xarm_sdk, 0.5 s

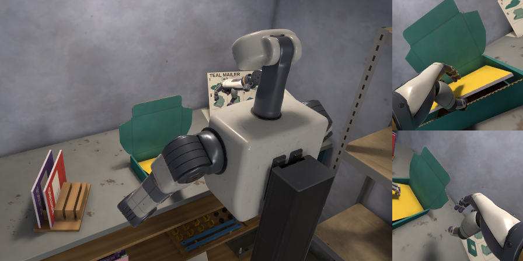R 613 -315 1155, 23 13 -96, 84 48 27, 47, tips 15 16 125, 24 77 125, 7 78 126, -10 40 66, -21 39 59. L 574 -43 917, 49 -17 -85, -87 -1 -50, 51, tips 15 -11 124, 24 -78 126, 9 -77 125, -10 -41 60, -22 -41 54. Base. Camera -527 625 1923, 69 -49 -54, -53 -84 8
right.set_servo_cartesian([612.9, -314.7, 1155.5, 164.6, 0.2, 119.6])
right.set_gripper_position(418)
right.move_thumb(15.3, 15.6, 124.7)
right.move_index(23.7, 77.5, 125.3)
right.move_middle(6.5, 78.2, 125.7)
right.move_ring(-9.9, 40.1, 66.2)
right.move_little(-21.1, 38.6, 59.5)
left.set_servo_cartesian([574.3, -43.0, 916.6, -149.8, -8.7, -94.1])
left.set_gripper_position(456)
left.move_thumb(15.4, -10.6, 123.6)
left.move_index(23.6, -77.6, 125.5)
left.move_middle(8.9, -76.6, 124.7)
left.move_ring(-10.1, -41.3, 60.3)
left.move_little(-22.0, -40.8, 54.1)
base.move(0.0, 0.0, 0.0)

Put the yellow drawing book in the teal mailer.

right.set_gripper_position(422)
right.move_thumb(15.3, 15.7, 124.7)
right.move_index(23.8, 77.7, 125.4)
right.move_middle(6.6, 78.1, 125.7)
right.move_little(-20.8, 38.6, 59.6)
left.set_servo_cartesian([573.5, -43.4, 896.1, -171.7, -9.9, -90.5])
left.set_gripper_position(535)
left.move_thumb(14.7, -5.3, 124.1)
left.move_index(24.4, -79.9, 125.0)
left.move_middle(6.5, -79.6, 125.5)
left.move_ring(-10.0, -40.8, 64.3)
left.move_little(-21.0, -38.8, 58.1)
base.move(0.1, 0.0, 0.0)
